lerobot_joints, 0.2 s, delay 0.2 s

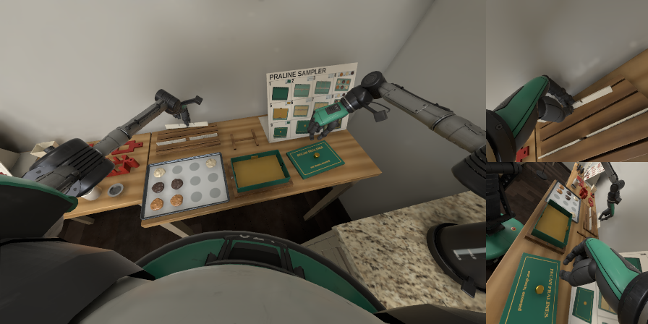R joints 70 37 -79 54 115 -79 -91, 533 -209 150, 0 -1 -100, -18 98 -1, 4, tips 15 34 125, 16 61 126, 6 44 74, -10 40 66, -21 39 59. L joints 45 36 -46 58 29 -52 41, 626 360 69, 0 0 -100, -93 -35 0, 0, tips 14 -39 124, 24 -52 126, 6 -54 125, -9 -40 61, -21 -40 55. Torso joints 423. Base. Head 8 56. Camera 74 10 610, 55 8 -83, 14 -99 0
{"right_j1.pos": 70.4, "right_j2.pos": 36.7, "right_j3.pos": -78.6, "right_j4.pos": 53.9, "right_j5.pos": 114.8, "right_j6.pos": -78.5, "right_j7.pos": -90.6, "right_grip.pos": 4, "right_thumb_x.pos": 14.9, "right_thumb_y.pos": 33.6, "right_thumb_z.pos": 124.7, "right_index_x.pos": 16.1, "right_index_y.pos": 61.2, "right_index_z.pos": 125.7, "right_middle_x.pos": 6.5, "right_middle_y.pos": 43.7, "right_middle_z.pos": 74.5, "right_ring_x.pos": -9.7, "right_ring_y.pos": 40.3, "right_ring_z.pos": 65.7, "right_little_x.pos": -21.2, "right_little_y.pos": 39.3, "right_little_z.pos": 59.2, "left_j1.pos": 45.1, "left_j2.pos": 35.7, "left_j3.pos": -45.7, "left_j4.pos": 58.4, "left_j5.pos": 29.4, "left_j6.pos": -52.3, "left_j7.pos": 41.4, "left_grip.pos": 0, "left_thumb_x.pos": 14.5, "left_thumb_y.pos": -39.2, "left_thumb_z.pos": 124.1, "left_index_x.pos": 24.1, "left_index_y.pos": -51.6, "left_index_z.pos": 126.1, "left_middle_x.pos": 5.7, "left_middle_y.pos": -53.8, "left_middle_z.pos": 125.1, "left_ring_x.pos": -9.5, "left_ring_y.pos": -39.9, "left_ring_z.pos": 60.7, "left_little_x.pos": -20.8, "left_little_y.pos": -40.0, "left_little_z.pos": 54.9, "t1.pos": 422.6, "forward.pos": 0.0, "left.pos": 0.0, "turn_left.pos": 0.0, "pan.pos": 7.9, "tilt.pos": 55.6}

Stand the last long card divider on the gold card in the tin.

{"right_j1.pos": 70.5, "right_j2.pos": 36.6, "right_j3.pos": -78.6, "right_j4.pos": 53.9, "right_j5.pos": 114.8, "right_j6.pos": -78.5, "right_j7.pos": -90.6, "right_grip.pos": 4, "right_thumb_x.pos": 14.9, "right_thumb_y.pos": 33.6, "right_thumb_z.pos": 124.7, "right_index_x.pos": 16.0, "right_index_y.pos": 61.3, "right_index_z.pos": 125.7, "right_middle_x.pos": 5.7, "right_middle_y.pos": 43.5, "right_middle_z.pos": 73.9, "right_ring_x.pos": -9.8, "right_ring_y.pos": 40.5, "right_ring_z.pos": 65.7, "right_little_x.pos": -20.9, "right_little_y.pos": 39.2, "right_little_z.pos": 59.2, "left_j1.pos": 39.8, "left_j2.pos": 39.1, "left_j3.pos": -46.4, "left_j4.pos": 81.3, "left_j5.pos": 23.3, "left_j6.pos": -66.4, "left_j7.pos": 54.5, "left_grip.pos": 0, "left_thumb_x.pos": 16.0, "left_thumb_y.pos": -51.0, "left_thumb_z.pos": 120.4, "left_index_x.pos": 22.0, "left_index_y.pos": -45.1, "left_index_z.pos": 123.1, "left_middle_x.pos": 5.5, "left_middle_y.pos": -49.4, "left_middle_z.pos": 123.0, "left_ring_x.pos": -9.4, "left_ring_y.pos": -40.8, "left_ring_z.pos": 56.9, "left_little_x.pos": -21.0, "left_little_y.pos": -40.8, "left_little_z.pos": 52.3, "t1.pos": 422.3, "forward.pos": 0.0, "left.pos": 0.1, "turn_left.pos": 0.0, "pan.pos": 7.9, "tilt.pos": 55.6}
